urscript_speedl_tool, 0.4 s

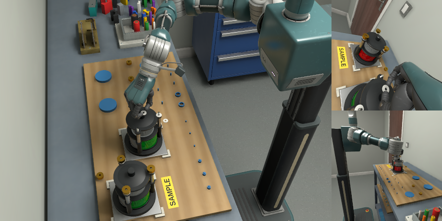R -78 892 821, -1 100 0, -57 0 -82, 6, tips 18 31 107, 18 61 108, 6 44 67, -10 41 60, -22 40 54. Base. Camera 1088, 0 73 68, 100 0 0

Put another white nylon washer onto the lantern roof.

speedl(in_tool([-0.153, -0.064, 0.029, 0.00, 0.01, 0.47]), a=5)
rq_move(255)
set_thumb([0.000, 0.000, 0.000])
set_index([0.000, 0.000, 0.000])
set_middle([0.000, 0.000, 0.003])
set_ring([0.000, 0.000, 0.000])
set_little([0.002, 0.000, 0.003])
set_base([0.000, 0.000, 0.000])
